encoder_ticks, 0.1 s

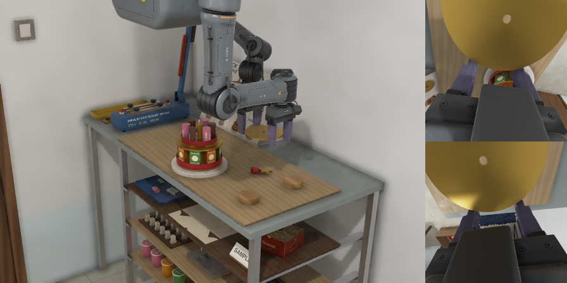R joints -6 -1 -8 97 -48 -93 -39, 363 -135 202, 0 -1 -100, 100 8 0, 60. L joints 61 10 -107 85 -66 -27 79, 348 11 200, 1 1 -100, -100 -9 -1, 61. Torso joints 787. Base. Camera -848 -1489 935, 53 76 -38, 82 -57 1
1983,2039,1958,3156,1503,993,1605,60,2744,2157,831,3015,1299,1742,2947,61,787,0,0,2048

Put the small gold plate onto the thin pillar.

1975,2022,1957,3174,1498,978,1601,60,2751,2172,839,3045,1292,1739,2959,60,787,0,0,2048
